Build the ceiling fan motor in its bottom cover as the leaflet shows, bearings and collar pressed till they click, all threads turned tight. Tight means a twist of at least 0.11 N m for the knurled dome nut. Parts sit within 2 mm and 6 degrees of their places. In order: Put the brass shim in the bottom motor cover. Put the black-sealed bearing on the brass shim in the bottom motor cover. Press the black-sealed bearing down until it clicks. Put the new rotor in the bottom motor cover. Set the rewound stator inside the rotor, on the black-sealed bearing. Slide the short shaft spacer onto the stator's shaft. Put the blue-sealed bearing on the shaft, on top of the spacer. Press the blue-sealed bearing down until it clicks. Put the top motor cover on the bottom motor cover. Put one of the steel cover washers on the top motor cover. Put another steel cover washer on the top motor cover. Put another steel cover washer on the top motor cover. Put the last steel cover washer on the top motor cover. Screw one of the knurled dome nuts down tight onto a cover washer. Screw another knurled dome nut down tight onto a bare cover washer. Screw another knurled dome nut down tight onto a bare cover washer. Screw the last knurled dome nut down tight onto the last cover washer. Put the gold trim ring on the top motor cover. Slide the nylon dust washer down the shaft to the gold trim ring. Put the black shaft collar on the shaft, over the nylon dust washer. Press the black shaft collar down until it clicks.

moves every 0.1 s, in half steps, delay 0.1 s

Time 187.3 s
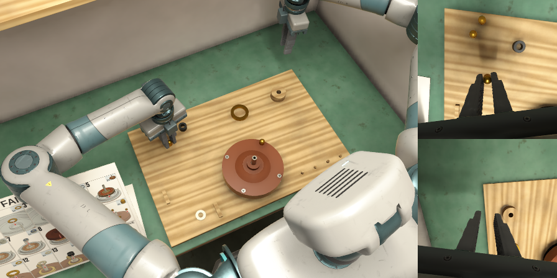C563 R555742457500600500520500402026e627668412 L461764382499600501577500563016e402683323

L619476417498482499500
L619478417498482499500
L619478417498484499500
L619478417498484499500
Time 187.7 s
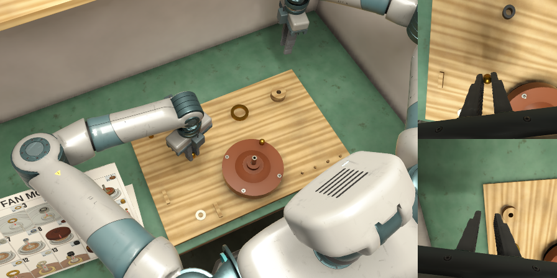C563 R555742457500600500520500402026e626667412 L482759368499600501570500571016e407681330

L620478417498484499500
L618478419498484499500
L614482421500482500500
L606486425501482498500
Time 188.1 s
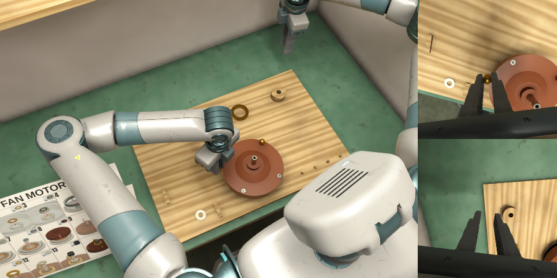C563 R555742457500600500520500402026e626667412 L501756355499600500564500577016e418681341

L586496439501486498500
L562504454500490497500
L536508472498494499500
hold
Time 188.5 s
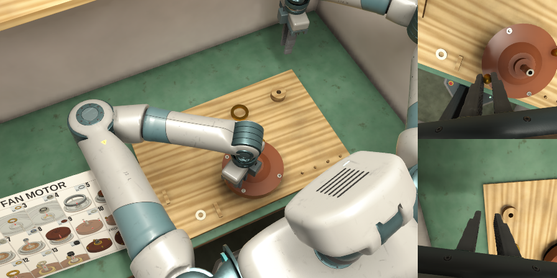C563 R555742457500600500520500402026e626667412 L515754345500600501557500582016e432682351

hold
hold
hold
L500518497
